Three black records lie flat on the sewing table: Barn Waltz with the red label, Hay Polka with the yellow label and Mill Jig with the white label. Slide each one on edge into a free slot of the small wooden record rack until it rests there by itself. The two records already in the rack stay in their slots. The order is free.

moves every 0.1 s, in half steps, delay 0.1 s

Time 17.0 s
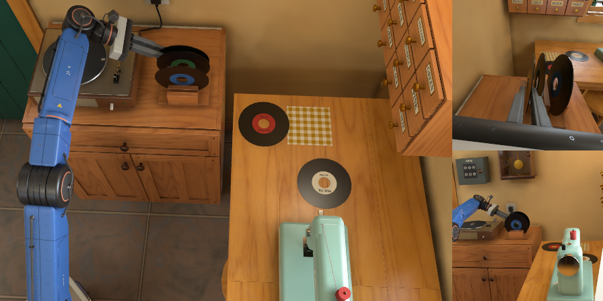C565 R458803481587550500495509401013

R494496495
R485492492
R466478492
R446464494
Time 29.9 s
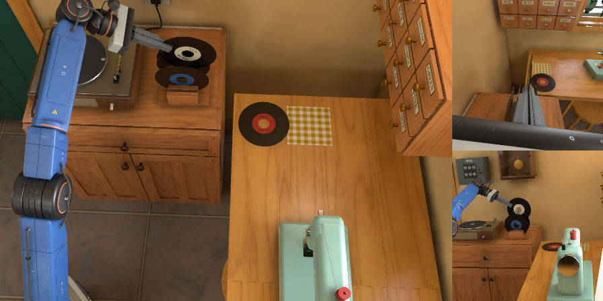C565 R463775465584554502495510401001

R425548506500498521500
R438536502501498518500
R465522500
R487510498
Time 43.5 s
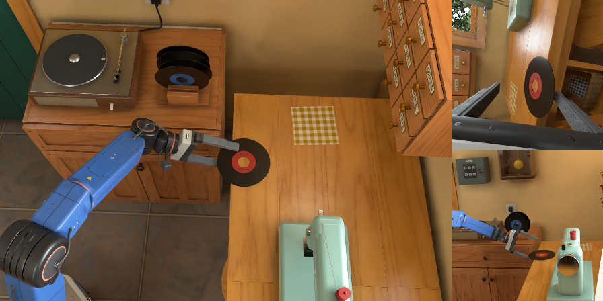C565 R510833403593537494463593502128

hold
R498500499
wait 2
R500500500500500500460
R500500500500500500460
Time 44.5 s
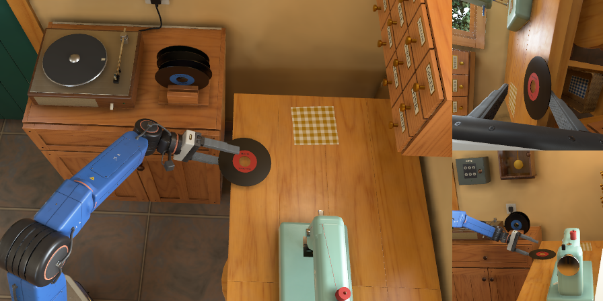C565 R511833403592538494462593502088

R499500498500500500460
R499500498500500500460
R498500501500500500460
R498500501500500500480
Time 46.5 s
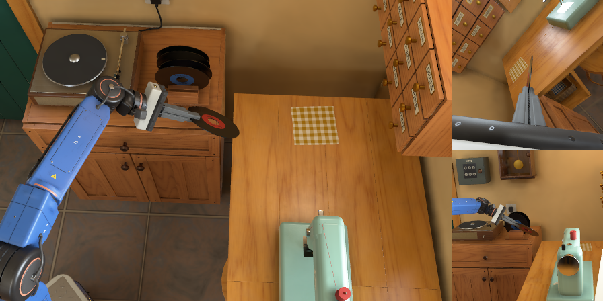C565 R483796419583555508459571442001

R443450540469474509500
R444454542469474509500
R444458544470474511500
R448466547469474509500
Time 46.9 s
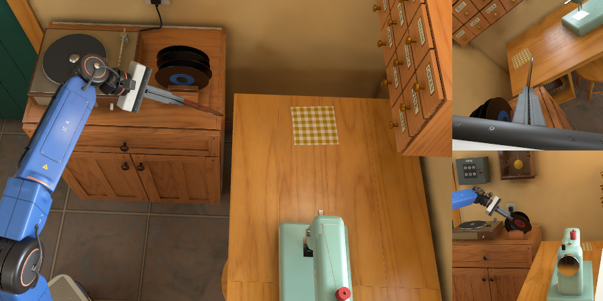C565 R472786428577562510467553422001

R449472551469474509500
R452478554469476509500
R453484558470476511500
R457496565470474511500
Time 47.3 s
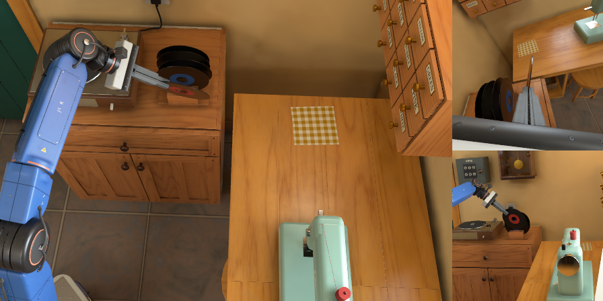C565 R462781439571570508479532408001

R462504566469474509500
R472510559475480508500
R479510546481486506500
R489506524490492503500
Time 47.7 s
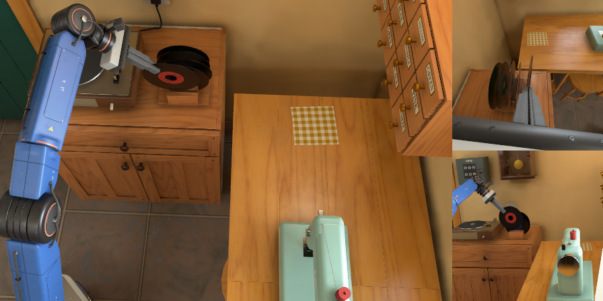C565 R455782452565576505492513401001

hold
hold
hold
hold
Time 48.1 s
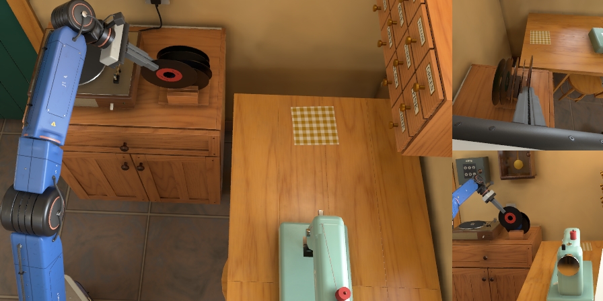C565 R454782454564577504495510401001

R501498498499500498500
R501500498
R506512498
R513526496501500498500
R520538496
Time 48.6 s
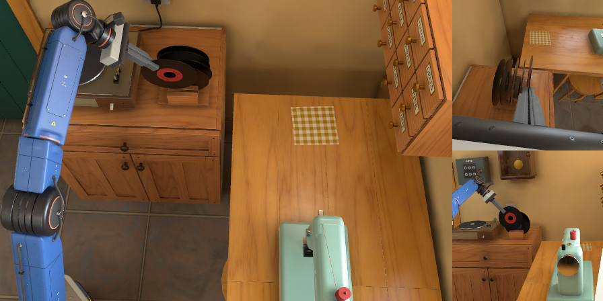C565 R454783454565576504495509401001

R522542495
R522546497
R518544499
R513540500
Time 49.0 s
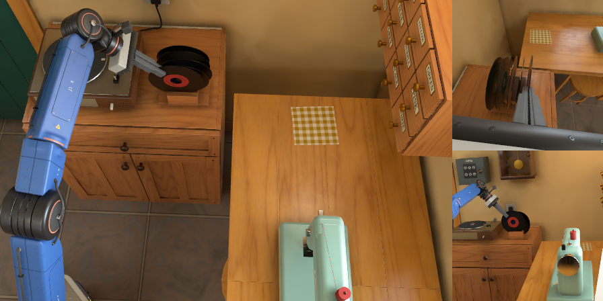C565 R459791454565576504495510401001

R506532498
R501518498
R499506496
hold
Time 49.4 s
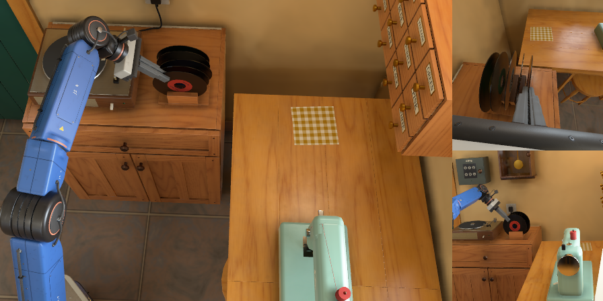C565 R460798454565575504495510401001

hold
R499504498498500501512
hold
hold
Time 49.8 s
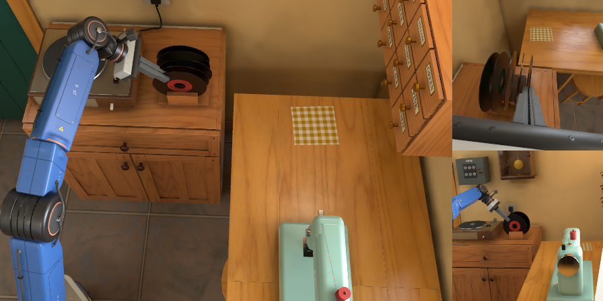C565 R460798454566575504495510401001

R501504498
hold
hold
R494492495
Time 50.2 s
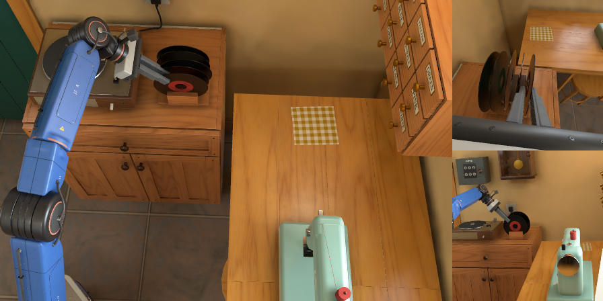C565 R460798454566575504495509401013

R489486493
R474468491
R460448491
R450436492
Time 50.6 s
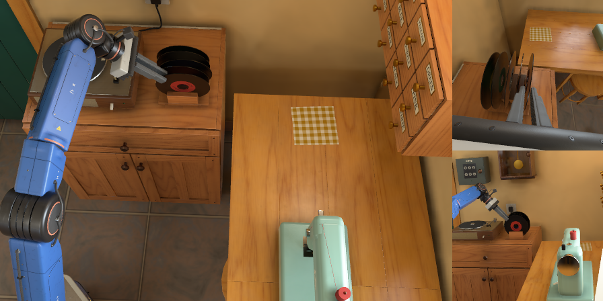C565 R457794453565576504495509401013

R452442494
R467460495
R484482496
R497496497
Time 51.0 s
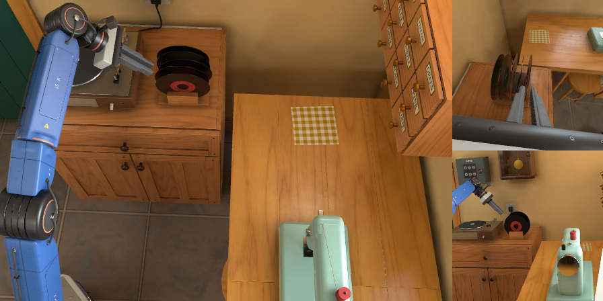C565 R449784453565576504495509401013

hold
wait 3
R503498495
hold
hold
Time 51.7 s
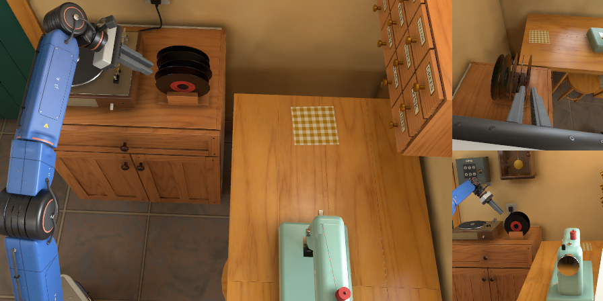C565 R449784452565576504495509401013

hold
R491496478500500500540
R481490458500500500540
R469480432502500499540
R461482422501500502540
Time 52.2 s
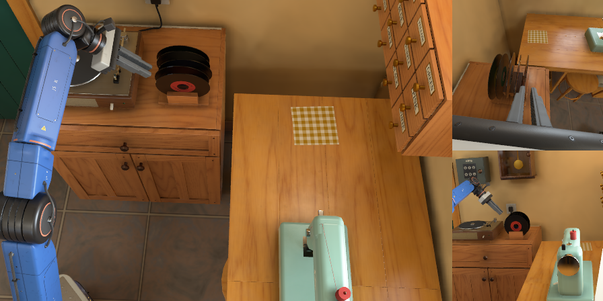C565 R448783449566575504495509401014

R457478415501500502525
R458482417
R466484431
R476488449
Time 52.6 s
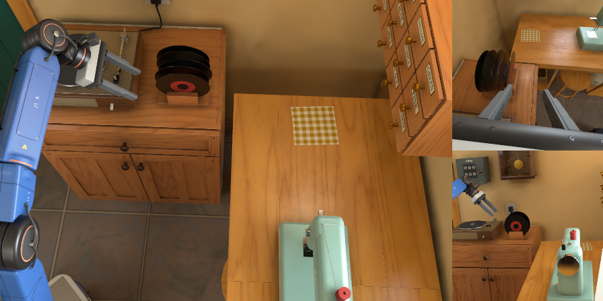C565 R440779433565576504495510401070

R487496472
hold
R499500496500500500500
hold
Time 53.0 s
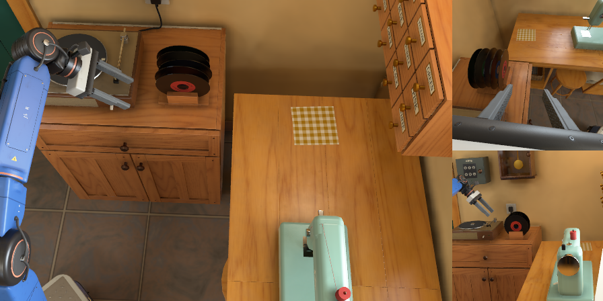C565 R437777426565576504495510401070

hold
hold
hold
R498500501
R496502501
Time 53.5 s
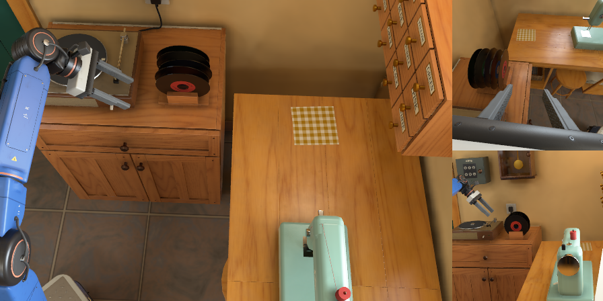C565 R437777426565576504495510401070

hold
hold
hold
hold
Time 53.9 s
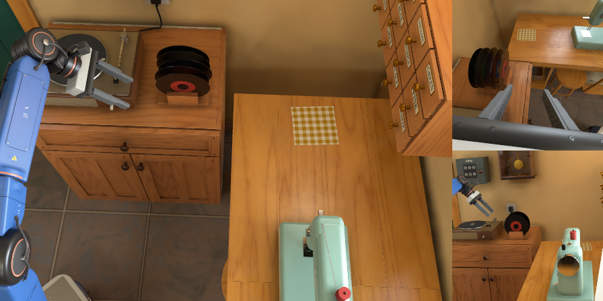C565 R436778427565576504495510401070

hold
hold
hold
hold
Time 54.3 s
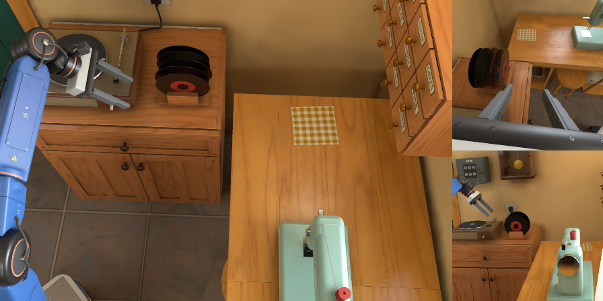C565 R436778427565576504495510401070

hold
hold
hold
hold
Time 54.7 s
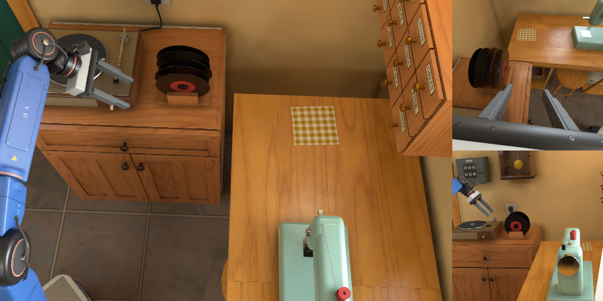C565 R436778427565576504495510401070

done
